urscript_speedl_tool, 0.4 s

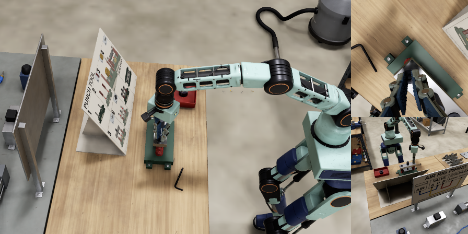R 58 1366 1025, 0 100 0, -86 0 50, 11. Base. Camera 2410, 6 77 63, 100 -8 0

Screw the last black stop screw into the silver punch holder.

speedl(in_tool([-0.002, 0.001, 0.000, 0.01, -0.01, 0.00]), a=5)
rq_move(216)
set_base([0.000, 0.000, 0.000])
